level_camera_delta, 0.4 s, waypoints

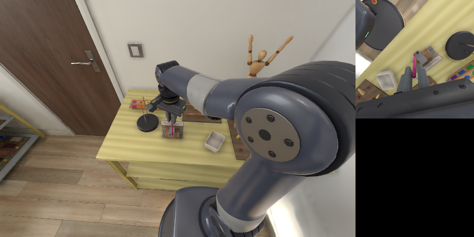R -26 450 370, 0 100 0, -87 0 50, 14. Base. Head 4 50. Camera 662, 0 76 64, 100 0 0

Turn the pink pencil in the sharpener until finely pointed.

R500500500500410500486 B500500500 E500499
